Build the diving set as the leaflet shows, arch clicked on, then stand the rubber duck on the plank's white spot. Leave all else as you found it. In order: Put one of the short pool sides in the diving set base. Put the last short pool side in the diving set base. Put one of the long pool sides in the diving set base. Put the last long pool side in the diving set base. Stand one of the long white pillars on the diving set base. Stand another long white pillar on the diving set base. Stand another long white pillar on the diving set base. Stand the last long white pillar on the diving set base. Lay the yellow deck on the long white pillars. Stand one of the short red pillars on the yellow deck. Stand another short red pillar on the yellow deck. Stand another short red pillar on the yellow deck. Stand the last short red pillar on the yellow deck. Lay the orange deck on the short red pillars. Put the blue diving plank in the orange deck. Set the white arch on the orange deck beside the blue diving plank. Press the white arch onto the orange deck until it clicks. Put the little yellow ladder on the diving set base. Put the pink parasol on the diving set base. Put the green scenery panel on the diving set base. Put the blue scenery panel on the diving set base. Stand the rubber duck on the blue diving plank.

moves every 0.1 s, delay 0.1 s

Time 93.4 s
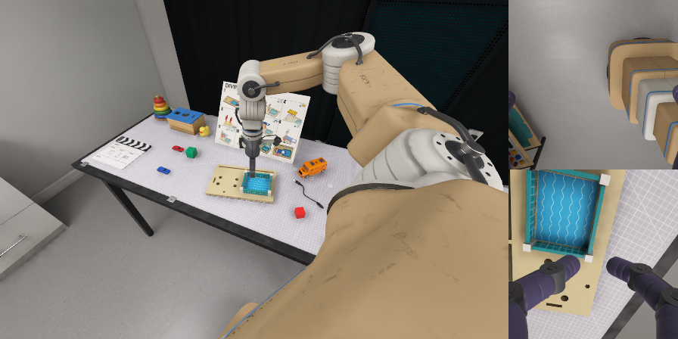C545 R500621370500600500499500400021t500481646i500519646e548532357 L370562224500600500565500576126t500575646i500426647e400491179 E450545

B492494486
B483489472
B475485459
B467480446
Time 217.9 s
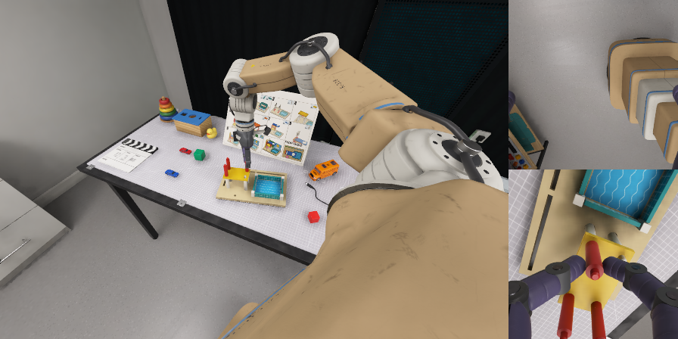C545 R495624383501600495519495402014t500485645i500515646e534532356 L370561224500600500565500576126t500575646i500426647e401490179 E450545

Rt500499500
R501496498t500498501i500502500
R501486498
R503475497
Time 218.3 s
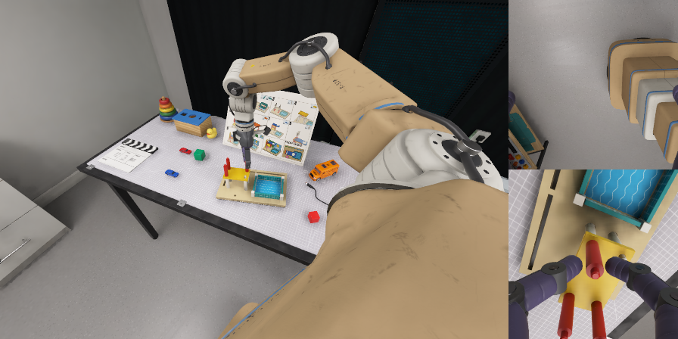C545 R495624383501600495519495402019t500482645i500518646e534532356 L370561224500600500565500576126t500575646i500426647e401490179 E450545

R509467491501498500500t500499500
R517467483501496500500
R526485475501494500500
R532505469501492500500
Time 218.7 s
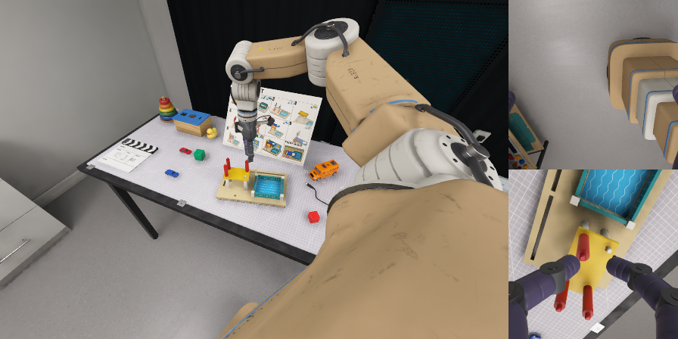C545 R498612380500600497522497402021t500481646i500519646e541526356 L370561224500600500565500576126t500575646i500426647e401490179 E450545

R532521469501492500500
R530528471501493500500e530513498
R526528474501494500500
R522524477501494501500
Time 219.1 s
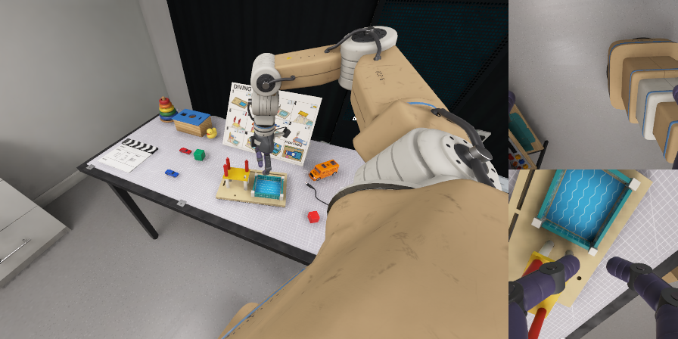C545 R510619368500600499532499405022t500481646i500519646e558529355 L370560224500600500565500576126t500575646i500426647e401490179 E450545

R517517483
R512511489500497500500
R506505494
hold
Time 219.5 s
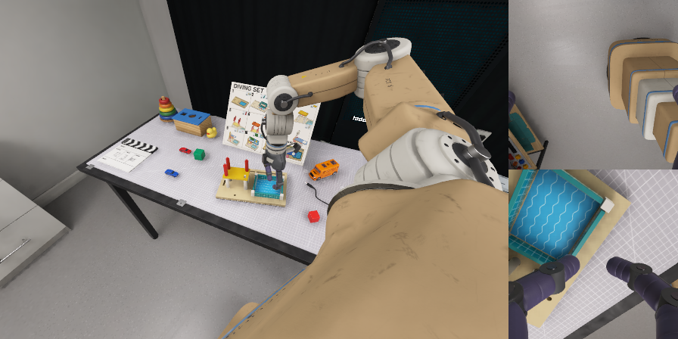C545 R518627361500600500538500408022t500481646i500519646e565533354 L370560224500600500565500576126t500575646i500426647e401490179 E450545

hold
hold
hold
B496497495
B489492485
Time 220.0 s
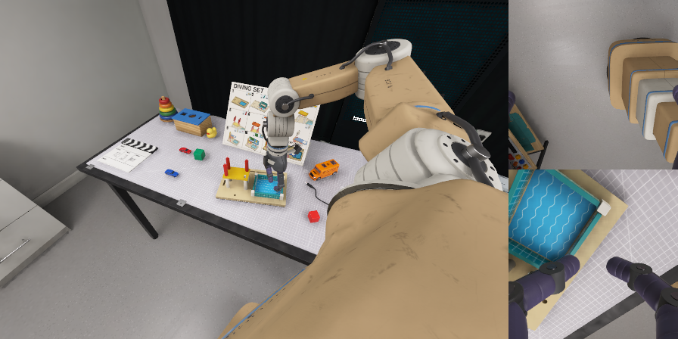C545 R518627361500600500539500408022t500481646i500519646e565534354 L370560224500600500565500576126t500575646i500426647e401490179 E450545

B480486474
B472481463
B464477454
B458473446
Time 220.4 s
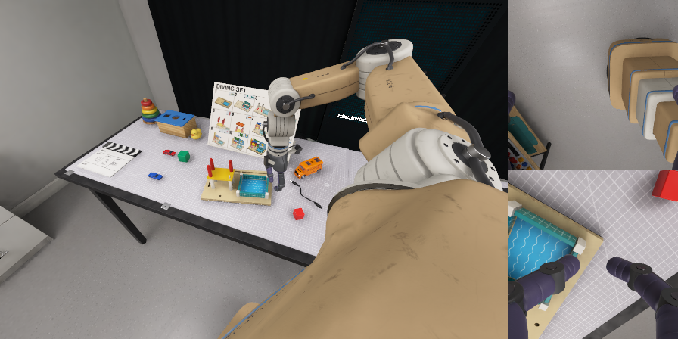C545 R519627360500600500539500408022t500481646i500519646e567534354 L371560224500600500565500576126t500575646i500426647e402490179 E450545

B453469439
B448467433
B446466431
B444464428
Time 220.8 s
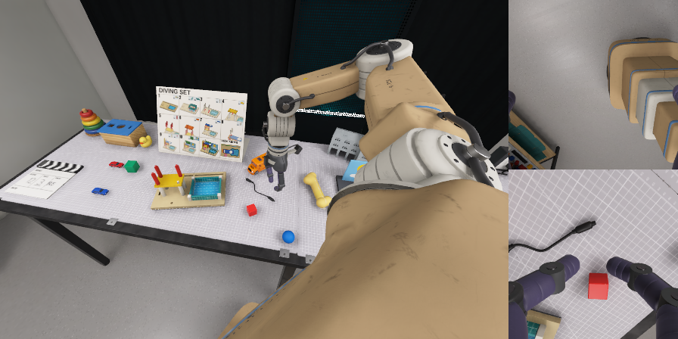C545 R519627360500600500539500408022t500481646i500519646e566534353 L370560224500600500565500576126t500575646i500426647e401490178 E450545

B446465430
B446466431
B450469437
B455471442
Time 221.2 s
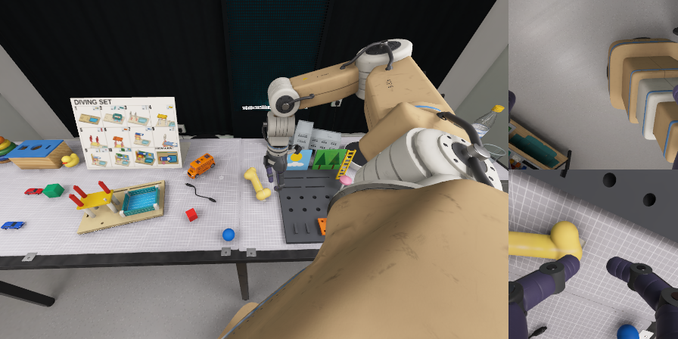C545 R518628360500600500539500408022t500481646i500519646e565534353 L370560224500600500565500576126t500575646i500426647e400490179 E450545

B462475450
B467478457
B475483468
B484489478
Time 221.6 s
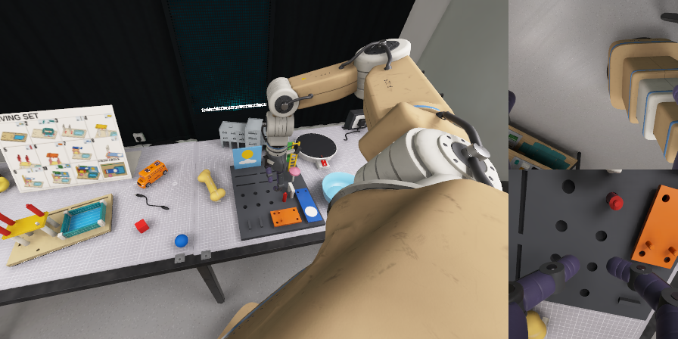C545 R518627361500600500539500408022t500481646i500519646e564534354 L370560224500600500565500576126t500575646i500426647e400490179 E450545

B493495490
hold
hold
hold
